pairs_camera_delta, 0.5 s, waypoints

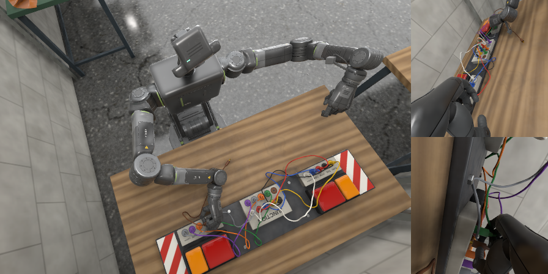R -6 385 812, -66 74 16, 66 66 -36, 1, tips 16 36 106, 18 57 108, 7 46 63, -10 44 56, -22 42 51. L 505 -121 799, 3 31 95, 37 -89 28, 15, tips 17 -25 106, 17 -68 108, 6 -43 75, -10 -40 66, -21 -39 60. Base. Camera 1781, -4 -31 -95

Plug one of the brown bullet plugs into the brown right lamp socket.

R: position x=+0 y=+5 z=+19 rotation rx=-3.9 ry=+4.4 rz=-1.8 grip=+1 thumb thumb_x=+6 thumb_y=+28 thumb_z=-22 index index_x=+7 index_y=-27 index_z=-23 middle middle_x=+0 middle_y=+0 middle_z=-1 ring ring_x=+0 ring_y=+0 ring_z=+0 little little_x=+1 little_y=+0 little_z=-1 | L: position x=+0 y=-1 z=+0 rotation rx=+0.0 ry=+0.1 rz=+0.0 grip=+1 thumb thumb_x=+0 thumb_y=-1 thumb_z=+0 index index_x=+0 index_y=+0 index_z=+0 middle middle_x=+0 middle_y=+0 middle_z=+0 ring ring_x=+0 ring_y=+0 ring_z=+0 little little_x=+0 little_y=+1 little_z=+0 | base forward=+0 left=+0 turn_left=+0.0
